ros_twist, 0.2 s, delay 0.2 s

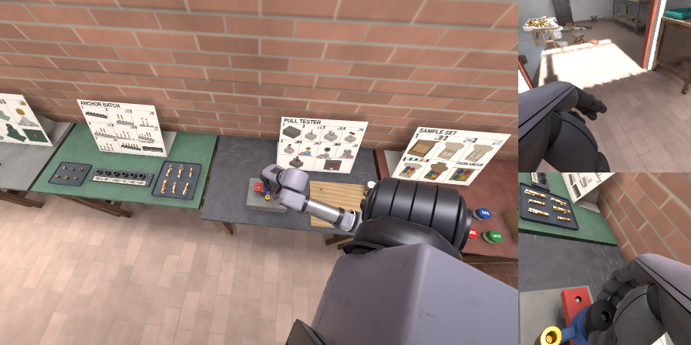R 327 -361 977, 0 1 -100, 94 -33 0, 36, tips 13 23 124, 23 73 125, 5 75 126, -13 67 122, -32 68 110. L 231 328 981, 50 12 -86, 35 -94 7, 96, tips 15 12 123, 26 -105 124, 5 -106 125, -16 -106 122, -40 -102 103. Base. Head -59 63. Camera 192 -53 1748, 23 -39 -89, -86 -51 0

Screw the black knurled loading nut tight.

right_twist: {linear: {x: 0.000, y: 0.000, z: 0.000}, angular: {x: 0.00, y: 0.01, z: -0.02}}
right_gripper: {position: 0.021}
right_thumb: {thumb_x: 0.006, thumb_y: 0.002, thumb_z: 0.000}
right_index: {index_x: 0.000, index_y: 0.000, index_z: 0.000}
right_middle: {middle_x: 0.000, middle_y: 0.000, middle_z: 0.000}
right_ring: {ring_x: 0.000, ring_y: 0.000, ring_z: 0.000}
right_little: {little_x: 0.000, little_y: 0.000, little_z: 0.000}
left_twist: {linear: {x: 0.000, y: 0.000, z: 0.000}, angular: {x: 0.00, y: 0.00, z: 0.00}}
left_gripper: {position: 0.096}
left_thumb: {thumb_x: 0.000, thumb_y: 0.000, thumb_z: 0.000}
left_index: {index_x: 0.000, index_y: 0.000, index_z: 0.000}
left_middle: {middle_x: 0.000, middle_y: 0.000, middle_z: 0.000}
left_ring: {ring_x: 0.000, ring_y: 0.000, ring_z: 0.000}
left_little: {little_x: 0.000, little_y: 0.000, little_z: 0.000}
cmd_vel: {linear: {x: 0.000, y: 0.000}, angular: {z: 0.00}}
head: {pan: 0.00, tilt: 0.00}
